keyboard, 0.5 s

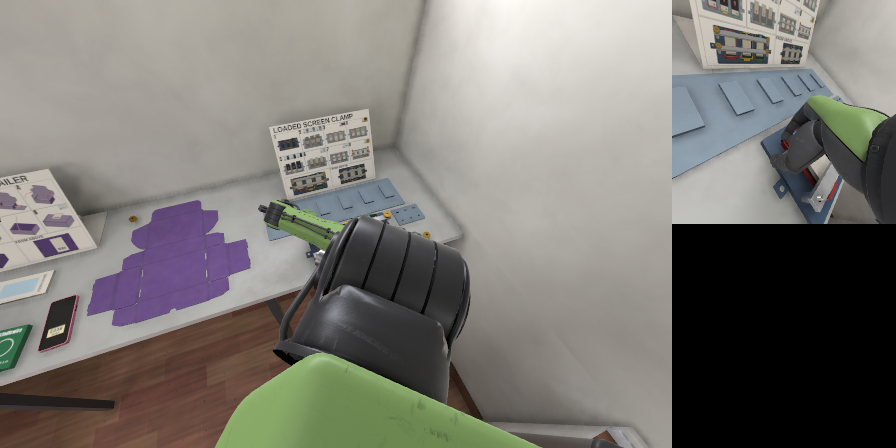R -111 748 535, -3 100 -2, 65 3 76, 16, tips 18 26 124, 15 69 126, 6 44 74, -10 41 66. Base. Head -68 53. Camera 815, 0 80 61, 100 0 0

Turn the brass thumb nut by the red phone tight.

> d33 s30 i1 l2 z2 thumb -3 -3 0 index 1 -1 0 B 0 0 0.1
